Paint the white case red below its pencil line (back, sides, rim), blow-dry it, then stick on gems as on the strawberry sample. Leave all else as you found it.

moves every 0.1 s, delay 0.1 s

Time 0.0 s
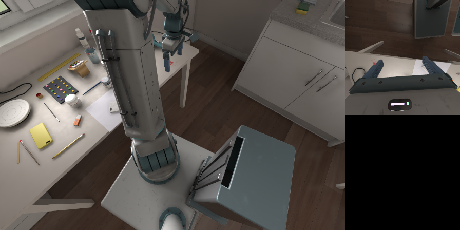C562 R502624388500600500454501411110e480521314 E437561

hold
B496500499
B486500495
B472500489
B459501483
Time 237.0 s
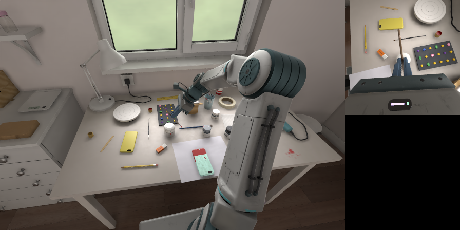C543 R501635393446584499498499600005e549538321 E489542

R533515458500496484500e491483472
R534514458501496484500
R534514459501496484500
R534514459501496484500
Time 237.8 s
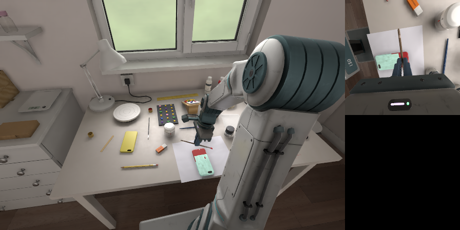C543 R530647359488599499486499599005e539526298 E489542

R525509470501497488500
R517506479501498492500
R509503490
R503501496500500498500
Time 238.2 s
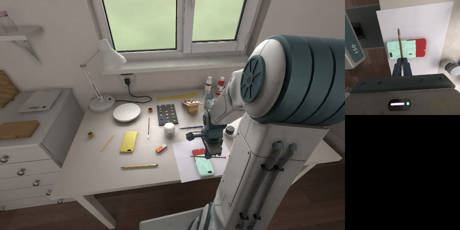C543 R540651346505600501482500598005e535523290 E489542

hold
hold
hold
hold
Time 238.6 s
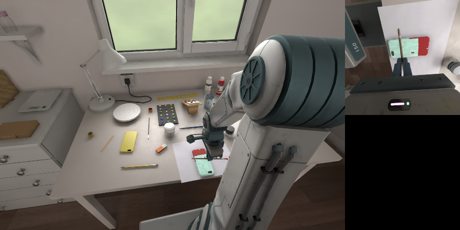C543 R541651345507600501482500598005e535523290 E489542

hold
hold
hold
R501500501
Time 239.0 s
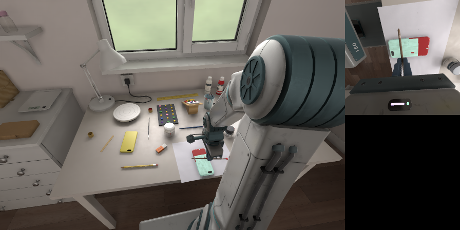C543 R541651345507600501482500598005e535523290 E489542

hold
hold
hold
R492501504500501499509
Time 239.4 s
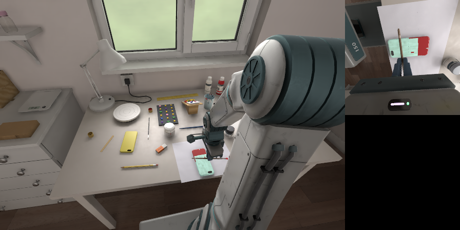C543 R541651345507600501482500598005e535523290 E489542

R483503509501502498500
R470506515501503496500
R461508519501504495500
R458510521501505495500
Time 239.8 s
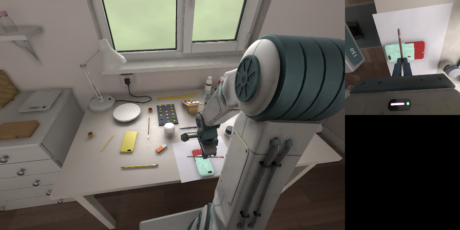C543 R535652349510599502484500599005e534524294 E489542

R462511519501504495509
R475511513501503497500
R487509507e497507516
R496506502500501500509e502504509
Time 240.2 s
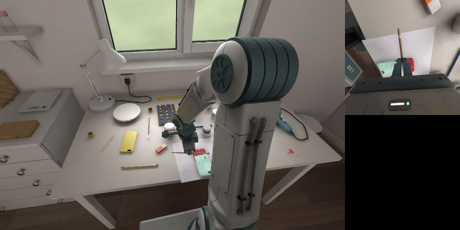C543 R520657356517599502490500599006e529528306 E489542

R499505500500500501500
R500504500
R500502499500500502500
R496500498499499502500
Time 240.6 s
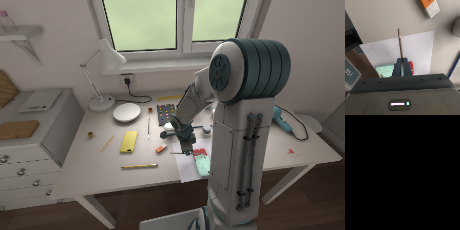C543 R518659357516599502490499600006e529529309 E489542

R491500496500497501500
R487500494500496501500
R485500493500495501500
R484500492500495502500
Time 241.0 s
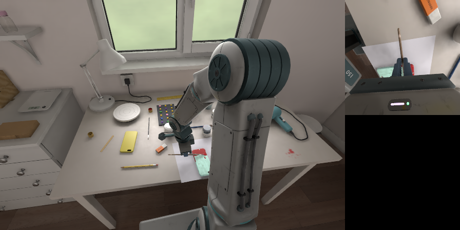C543 R514659355514599502486500599006e528529308 E489542

R484500492499494502500
R484500492499494501500
R485500492500495501500
R486500492500495501500
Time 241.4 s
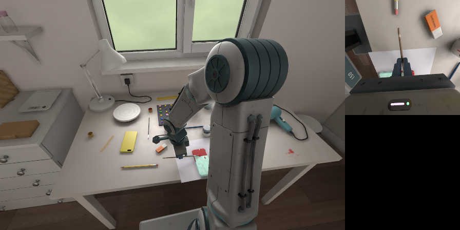C543 R508659352512599503479500598006e527529307 E489542

R488500493500495501500
R490500495499496501500
R491500496499497501500
R495497498
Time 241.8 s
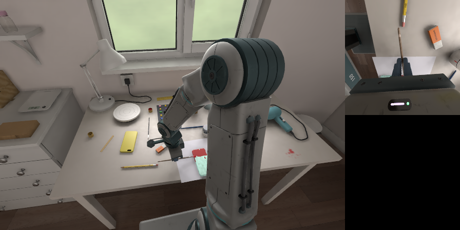C543 R503659349511599503472500596006e526528306 E489542

R499494500500500501500
R512493506500504500500
R525495512500509500500
R534498513500512500500
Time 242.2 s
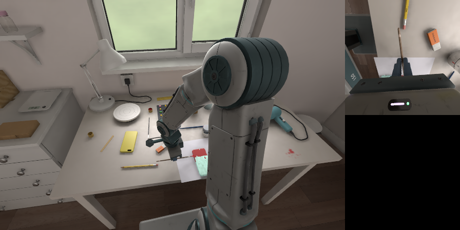C543 R504657349510599503473500596006e526528305 E489542

R536501510500513500500
R528503507500510500500
R517505506500506500500
R507505503
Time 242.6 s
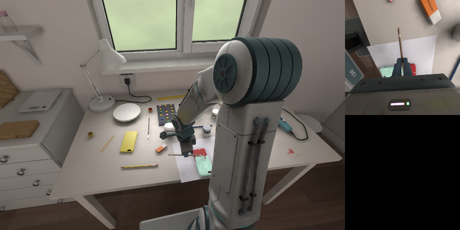C543 R518658354510600501490500600006e531528306 E489542

R502505501
R496503498500498501500
R491501496500497502500
R487500493500496502500
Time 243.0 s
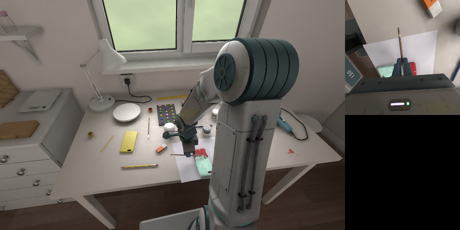C543 R518659354509600501490500599006e531528307 E489542

R484500492500495501500e499499498
R483500492500494501500
R484500492500494501500
R484500492500494502500
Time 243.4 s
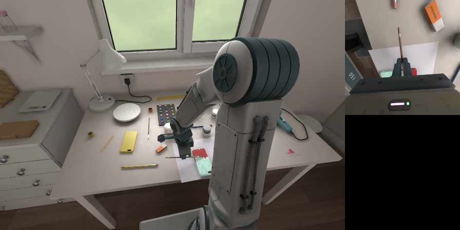C543 R511659351507600502482500598006e530528306 E489542

R485500492499495502500
R486500493499495501500
R487500494500496501500
R489500495500496501500
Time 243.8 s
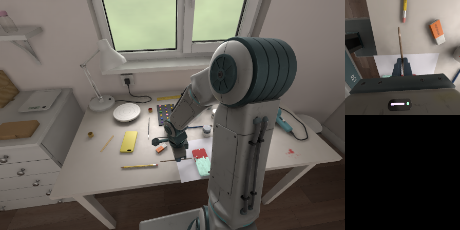C543 R506659348505600501476500597006e529528306 E489542

R492499496500497501500
R495497497500498501500
R498493498
R500488499
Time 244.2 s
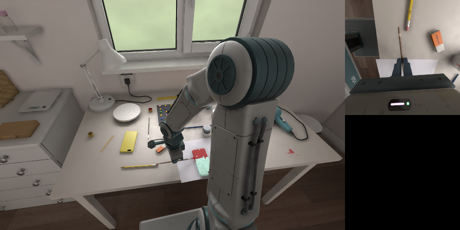C543 R502659346504600502471500596006e528527305 E489542

R500485500
R500489500
hold
R500500501
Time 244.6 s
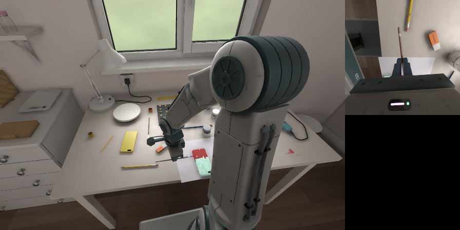C543 R502654346504600502471499596006e528526300 E489542

hold
R499499501500500500490
R497495507499501503500
R494490515498502508500
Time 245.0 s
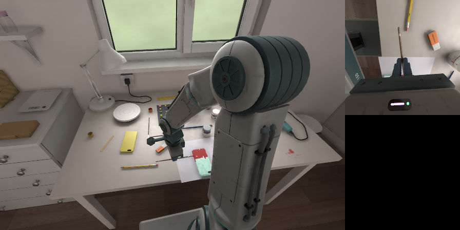C543 R502654346504600502471500596005e528526300 E489542

R490483526496504514500
R485476535495506518500
R483472541495507521500e526507517
R482471543496507522500
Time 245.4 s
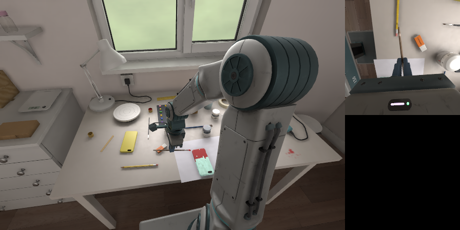C543 R498647356487599497477500597005e533527302 E489542

R483470543496508523500
R482470543497508523500
R482471544498507523500
R483474544498507523500
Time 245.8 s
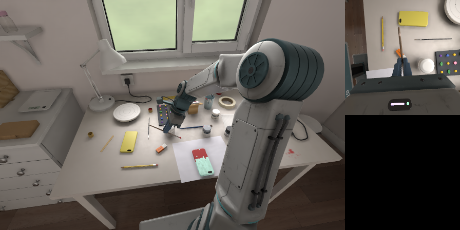C543 R491634374456590495488500599005e544531311 E489542

R483480544498508523500e530525530
R484485544499508523500e531530532
R484492545500508523500e531536534
R484499545501507522500
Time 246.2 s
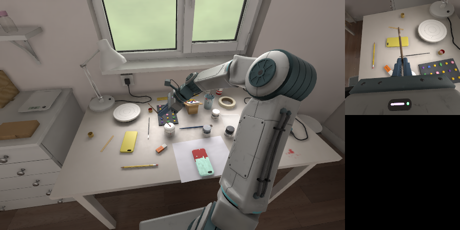C543 R483625393429570499498500600005e555541323 E489542

R485508545501508522500
R486513542501507521500
R489514533501506517500
R492510522502504511500
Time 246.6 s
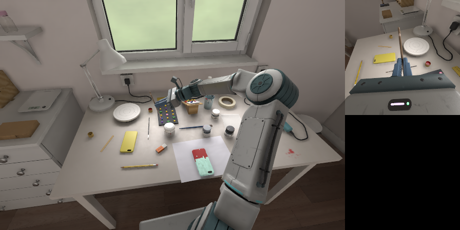C543 R477627411411545507508500600005e566560338 E489542

R496506510501502506500
R498502503500501502500
hold
hold
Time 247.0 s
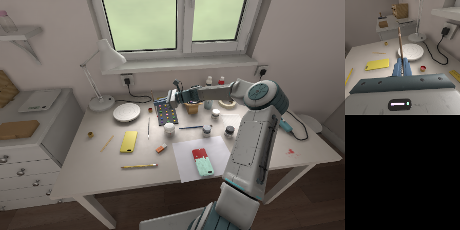C543 R475630417407535511512500599005e570569343 E489542

R500501499
hold
hold
hold
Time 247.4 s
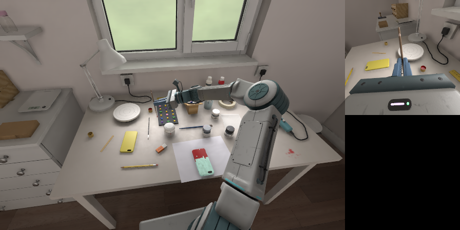C543 R475630417407535511512500599005e570569343 E489542

R495500509
R489500520
R481502534
R476501543
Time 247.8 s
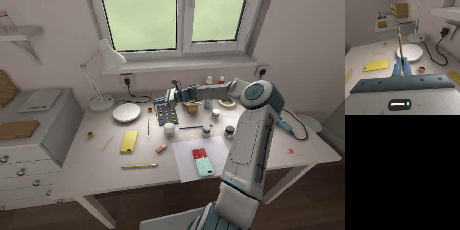C543 R473630421407535511512500599005e567571346 E489542

R474504546
R476506541
R485507527501501500500
R493508514
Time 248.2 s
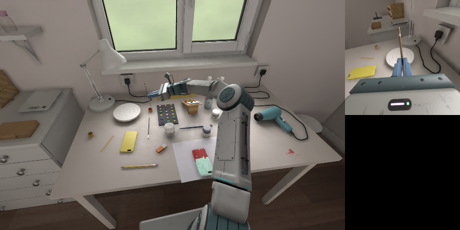C543 R463632438407535511511501599005e551581356 E489542

R499508505
R500509501
R501508500
R501507500
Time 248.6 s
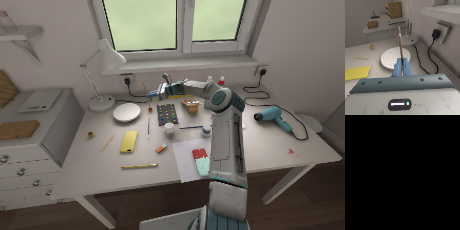C543 R462636442407535512512500599005e549586359 E489542

R501505500
hold
hold
hold
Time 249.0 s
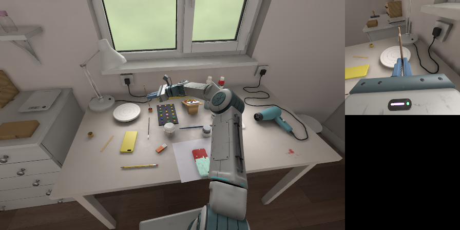C543 R462637442407535512512500599005e549587359 E489542

R500503500
R500507500
R501509500
R501508500
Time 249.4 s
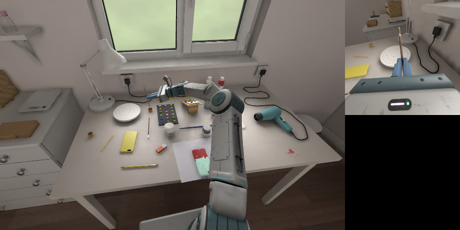C543 R462639442407535512512500599005e549588359 E489542

hold
R500502500
hold
hold
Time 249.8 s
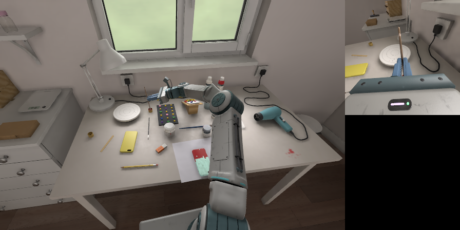C543 R462641442407535512512500599005e549589360 E489542

hold
R500497500
R499492500e501497499
R499484499e501492497
